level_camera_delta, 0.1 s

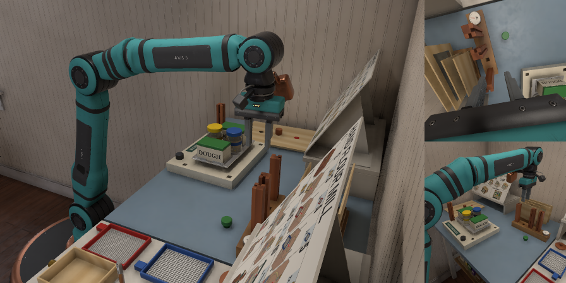R 107 382 780, 0 100 1, -91 0 42, 38. Base. Camera 616, -1 44 90, 100 2 0

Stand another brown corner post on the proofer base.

R511511444499499501500
